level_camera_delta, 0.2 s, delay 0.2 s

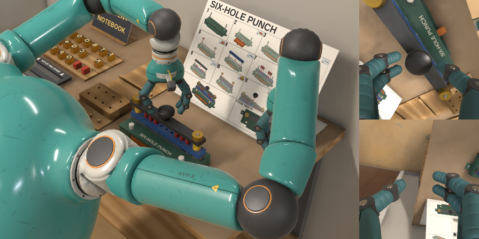R 215 696 759, 0 100 0, -86 0 50, 40, tips 0 -29 146, 12 28 146, -12 28 146. L -30 776 990, 0 100 0, -98 0 -17, 53, tips 0 36 146, 12 -35 146, -12 -34 147. Base. Camera 909, 0 64 77, 100 -1 0

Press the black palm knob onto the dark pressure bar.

R500500500500500500501t500500500i500500500m500500500 L481466511500458500501t500500500i500500500m500499500
